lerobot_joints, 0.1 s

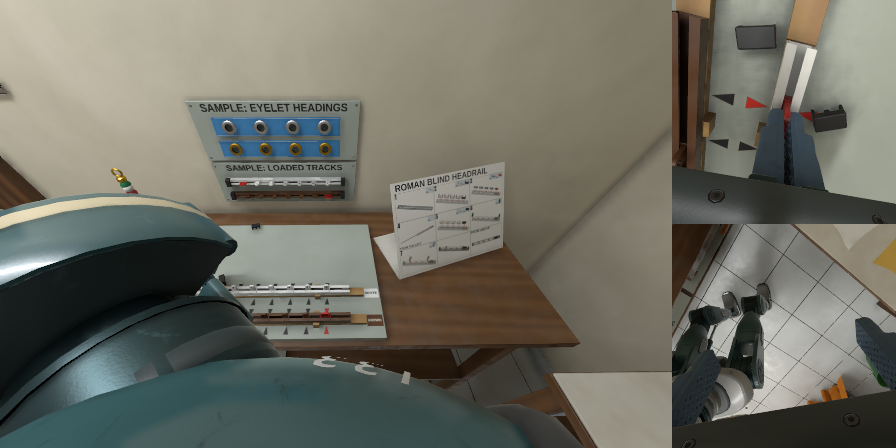R joints 168 73 -124 120 -50 115 -131, 267 -329 490, 0 -1 -100, 0 -100 1, 110. L joints 81 122 -124 114 75 -50 -53, 131 535 66, 1 0 -100, 76 65 1, 3. Torso joints 482. Base. Head 40 43. Camera 93 53 615, 56 47 -68, 64 -77 0
{"right_j1.pos": 168.3, "right_j2.pos": 72.8, "right_j3.pos": -124.5, "right_j4.pos": 119.9, "right_j5.pos": -50.4, "right_j6.pos": 115.4, "right_j7.pos": -130.6, "right_grip.pos": 100, "left_j1.pos": 81.4, "left_j2.pos": 121.8, "left_j3.pos": -124.1, "left_j4.pos": 114.2, "left_j5.pos": 75.3, "left_j6.pos": -50.0, "left_j7.pos": -52.8, "left_grip.pos": 3, "t1.pos": 481.7, "forward.pos": 0.0, "left.pos": 0.0, "turn_left.pos": 0.0, "pan.pos": 39.9, "tilt.pos": 42.9}

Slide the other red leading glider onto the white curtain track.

{"right_j1.pos": 168.4, "right_j2.pos": 72.6, "right_j3.pos": -124.3, "right_j4.pos": 119.6, "right_j5.pos": -50.2, "right_j6.pos": 115.6, "right_j7.pos": -130.6, "right_grip.pos": 100, "left_j1.pos": 80.8, "left_j2.pos": 121.2, "left_j3.pos": -123.6, "left_j4.pos": 115.4, "left_j5.pos": 74.5, "left_j6.pos": -50.2, "left_j7.pos": -50.9, "left_grip.pos": 0, "t1.pos": 480.2, "forward.pos": 0.0, "left.pos": 0.0, "turn_left.pos": 0.0, "pan.pos": 39.8, "tilt.pos": 42.9}
